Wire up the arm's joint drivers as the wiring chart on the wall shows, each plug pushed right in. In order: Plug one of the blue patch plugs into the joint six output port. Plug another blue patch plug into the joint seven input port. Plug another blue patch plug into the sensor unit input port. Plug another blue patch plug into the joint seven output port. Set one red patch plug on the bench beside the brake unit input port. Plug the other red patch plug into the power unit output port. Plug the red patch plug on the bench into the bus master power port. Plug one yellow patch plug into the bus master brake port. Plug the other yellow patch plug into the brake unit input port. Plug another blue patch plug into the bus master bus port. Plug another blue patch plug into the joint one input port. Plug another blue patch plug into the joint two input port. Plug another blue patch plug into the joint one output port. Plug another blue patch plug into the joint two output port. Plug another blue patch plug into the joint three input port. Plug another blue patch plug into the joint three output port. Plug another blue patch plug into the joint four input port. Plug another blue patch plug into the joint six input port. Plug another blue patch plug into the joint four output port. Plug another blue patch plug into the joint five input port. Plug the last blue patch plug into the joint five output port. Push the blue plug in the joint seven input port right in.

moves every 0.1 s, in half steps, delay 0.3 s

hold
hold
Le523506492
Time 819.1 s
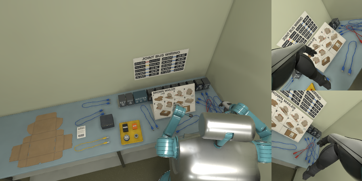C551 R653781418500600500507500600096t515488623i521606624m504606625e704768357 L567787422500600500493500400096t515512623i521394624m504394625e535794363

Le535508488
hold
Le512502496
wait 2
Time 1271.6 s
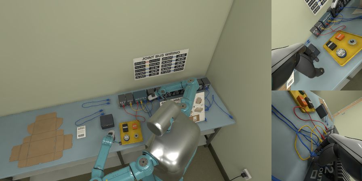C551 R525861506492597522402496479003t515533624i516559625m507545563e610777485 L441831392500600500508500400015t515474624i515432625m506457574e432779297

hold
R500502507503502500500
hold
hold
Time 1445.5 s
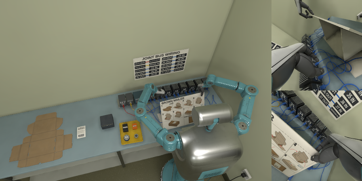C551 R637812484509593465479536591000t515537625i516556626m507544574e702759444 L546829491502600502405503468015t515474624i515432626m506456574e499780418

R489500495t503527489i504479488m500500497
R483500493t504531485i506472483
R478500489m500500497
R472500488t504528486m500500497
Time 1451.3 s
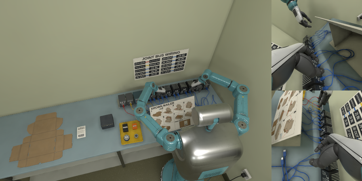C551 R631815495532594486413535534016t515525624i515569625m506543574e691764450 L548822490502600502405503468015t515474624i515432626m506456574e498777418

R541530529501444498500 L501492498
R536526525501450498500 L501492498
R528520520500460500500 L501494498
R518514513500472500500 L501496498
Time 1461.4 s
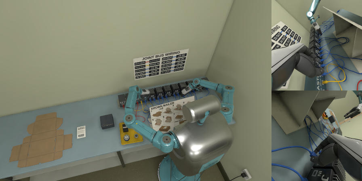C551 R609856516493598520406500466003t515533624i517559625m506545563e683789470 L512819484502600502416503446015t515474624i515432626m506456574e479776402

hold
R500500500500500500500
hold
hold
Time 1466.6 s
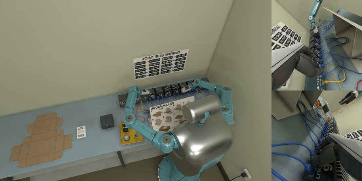C551 R611862526491597524402495480002t518535624i516559625m506545563e680794470 L512819483502600502416503446015t515474624i515432626m506456574e479776402

R507500522504504501500
R505500521
R502500511503502500500
R500502503500502500500
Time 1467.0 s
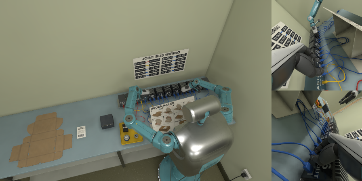C551 R611862528490597524402495479002t519535624i516559625m506546562e679794471 L512819483502600502416503446015t515474624i515432626m506456574e479776402

R500502503
R500502503
hold
hold
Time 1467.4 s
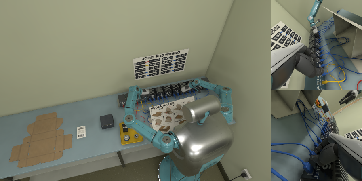C551 R611862527490597524402495480002t518535624i516559625m506545562e679794471 L512819484502600502416503446015t515474624i515432626m506456574e479776402

Rt501521492i504478491
Rt501500500i500499500
Rt500499500i500501500
Rt500499500i500501500
Rt500499499i500502499
Rt500498499i500502499
Rt499493500i500507500m500499504
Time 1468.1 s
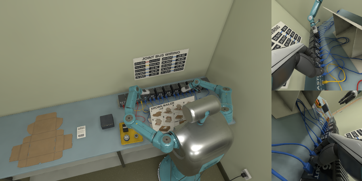C551 R611862527490596524402495480005t518533624i516560626m506545562e680794471 L512819484502600502416503446015t515474624i515432626m506456574e479776402

Rt498493501m500500505
Rt497496501i499504500m500499505
Rm500499507
R500496500
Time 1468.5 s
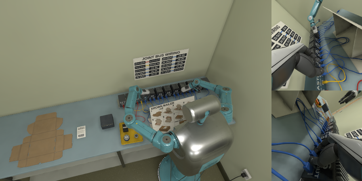C551 R611862528490596525402495481009t518530623i516564625m506545563e679794471 L512819484502600502416503446015t515474624i515432626m506456574e479776402

R501492498m500501503
R501484496m500500502
R502474494m500500502
R497464493e510478503 L503498500
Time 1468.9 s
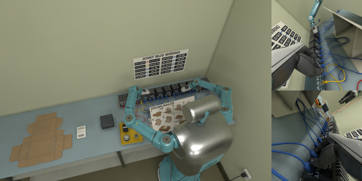C551 R611862528490596525402495481014t515526624i515568625m506544571e680794471 L512819484502600502416503446015t515474624i515432626m506456574e479776402

R493458495500502500500m500500502e510472503 L508494499500498500500
R480454498497510500500 L520486497500496500500
R462452505494518498500 L536478494500492500500
R440450512491526499500 L557470492500486500500
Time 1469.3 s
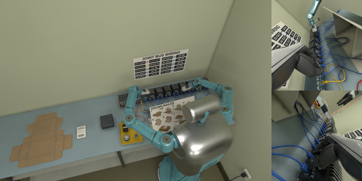C551 R611856527491596525402495481014t515526624i515568625m506544573e682791470 L512819484502600502416503446015t515474624i515432626m506456574e479776402

R420450519490536500500 L574462489500482500500
R410448527489542502500 L585454487500480500500
R401442536490546503500 L591452489500480500500
R401448533489546502500e417462527 L591452489500480500500e517454517
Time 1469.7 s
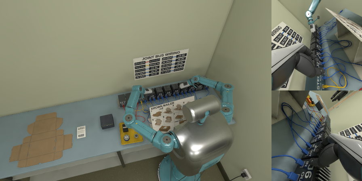C551 R603846527494597522400496493013t515526624i515566625m507544574e679785473 L519815483501600502419502441015t515474624i515432626m506456574e479774402

R403450527488546504500e411462523 L592450487500478497500e522450521
R403448527489546505500e404464515 L594448485500478497500e530450524
R403450527491546506500 L594450485500478500500
R409456524491542506500 L585456487500480500500
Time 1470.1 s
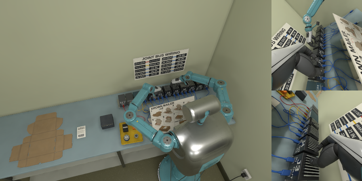C551 R583836533499599514403496525014t515526624i515567625m507544574e664779479 L538805480500600502429502430015t515474624i515432626m506456574e481766404

R422462521493536507500 L574460489501484498500
R440468516495530507500 L559468490501486498500
R458480512498520503500 L542478493500490500500
R475490507499512502500 L524488497
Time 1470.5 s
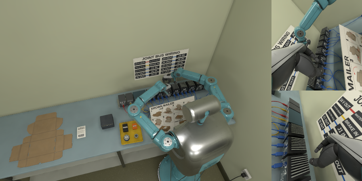C551 R563825538499600506417496555014t515526624i515567625m507544574e643772481 L558794477500600502441502419015t515474624i515432626m506456574e488755410

R490496503
L500500500
hold
R500500500
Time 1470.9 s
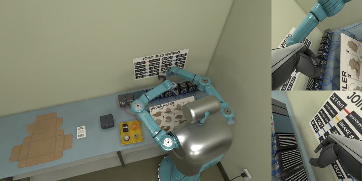C551 R553820540497600503427496568014t515526624i515567625m507544574e630770479 L568789476500600503447502415015t515474624i515432626m506456574e494750413

B498497499
B493489498
B486477496
B479466493
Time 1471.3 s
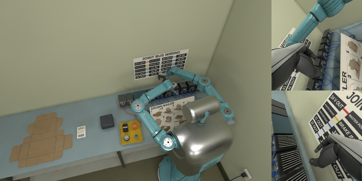C551 R553820540497600503427495569014t515526624i515567625m507544574e630770479 L568789476500600503447503415015t515474624i515432626m506456574e494750413

B474457491
B470452490
B469450490
B470451490
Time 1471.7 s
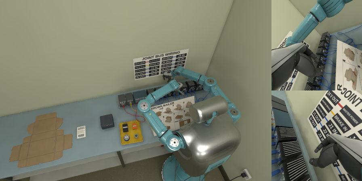C551 R569820539497600503429495570014t515526624i515567625m507544574e642770477 L583789474501600503446503416015t515474624i515432626m506456574e505750413

B473455491
B477462492
B482471494
B489482497
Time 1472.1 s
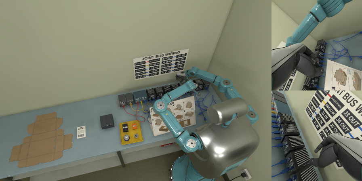C551 R601820536497600504431495572014t515526624i515567625m507544574e671770472 L612789471500600503443502418015t515474624i515432626m506456574e533750413

hold
hold
hold
hold
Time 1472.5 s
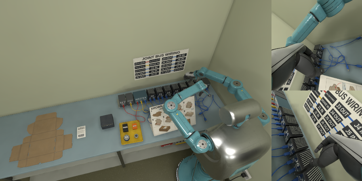C551 R617820534496600504432495573014t515526624i515567625m507544574e689770468 L628789469500600503442502419015t515474624i515432626m506456574e549750412

hold
hold
hold
hold
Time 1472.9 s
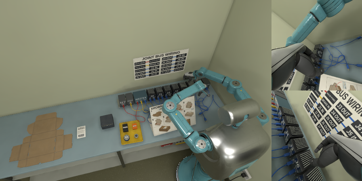C551 R616820535497600503432495573014t515526624i515567625m507544574e688770468 L626789469500600503442503419015t515474624i515432626m506456574e549750412

hold
R500500497 L506512499498496499500
R497500493501500498500 L510528497497490498500
R495500489501500496500 L518550495496482495500
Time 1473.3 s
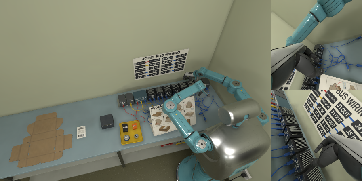C551 R616820535497600503432495573014t515526624i515567625m507544574e688770468 L626789469500600503442503419015t515474624i515432626m506456574e549750412

R496500485501500496500 L526568494494474491500
R492500480502500494500 L531586490493468490500
R493500478500500493500 L534598490494462488500
R491500479500500493500 L531600490494460488500e527546524
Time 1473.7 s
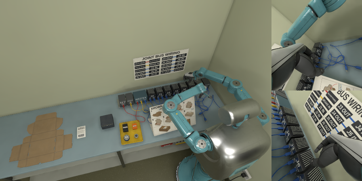C551 R615820533499600504432496573014t515526624i515567625m507544574e689770469 L629797469503600500450502413015t515474624i515432626m506456574e550752413

R493500483 L526596491495460489500e528552522
R495500487501500496500 L519590494497460493500e528554520
R499500492 L512586496501460496500e532554518
R497502493 L506582499501460498500e531552515
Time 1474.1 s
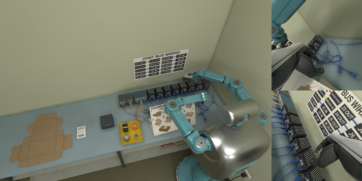C551 R614820529503600505432499573014t515526624i515567625m507544574e689768468 L636817467512599497476500403015t515474624i515432626m506456574e555761418

R498502496 L501582498500460500500e535554513
R500500497 L500580497500460500500e537556509
R500500497501500498500 L501578498500460500500e539556508
R500500497 L501570498500464500500e538550505
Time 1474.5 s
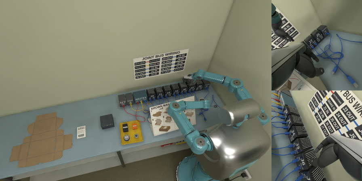C551 R613820527505600505432500573014t515526624i515567625m507544574e689767468 L638836466515599501505500400015t515474624i515432626m506456574e562772422

L500558500502470501500
L498540499502480501500
L500526497500488500500e511532495
R498500499 L500514500500494500500
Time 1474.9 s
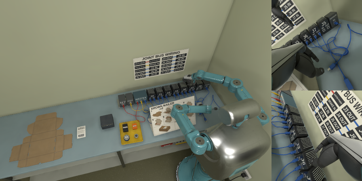C551 R613820526506600506432500573014t515526624i515567625m507544574e689767468 L638852466514599505533500406015t515474624i515432626m506456574e570784424

hold
hold
L500500500500500500500
hold
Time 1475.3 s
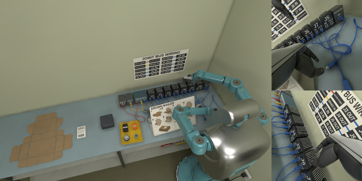C551 R613820526506600506432500573014t515526624i515567625m507544574e689767468 L638857466514599506541500409015t515474624i515432626m506456574e573791423

hold
hold
R500502500
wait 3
L505506503
L513514506500498500500e513524495
L520526509e523544492
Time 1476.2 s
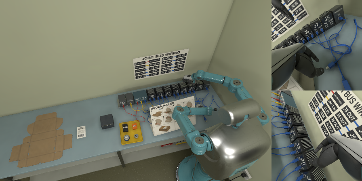C551 R613820526506600506432500573014t515526624i515567625m507544574e689767468 L638857466514599506541500409015t515474624i515432626m506456574e573791423

L524536512500496500500e528550488
L519536511e528548485
L514532508e520544482
L508528503e510536485
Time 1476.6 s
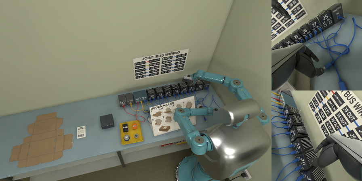C551 R613820526506600506432500573014t515526624i515567625m507544574e689767468 L641861468513599506542500409015t515474624i515432626m506456574e576795422

L502524501e506528487
R500500500 L500516500e503522490
L500510500e501518491
L500506500
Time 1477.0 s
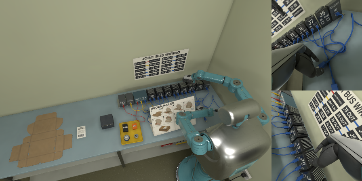C551 R613820526506600506432500573014t515526624i515567625m507544574e689767468 L644868469513599506543500410015t515474624i515432626m506456574e580805419

L500502500500498500500
hold
L500500500
Lt500498500i500504499
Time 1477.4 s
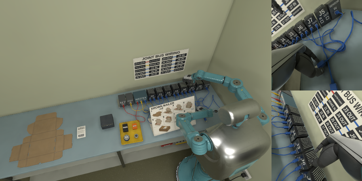C551 R613820526506600506432500573014t515526624i515567625m507544574e689767468 L644869469513599506543500410015t515474624i515432626m506456574e581808417

Lt500496500i501506500
hold
Lt499496500i500505500
Lt499497500i500506500
Lt500497500i500506500
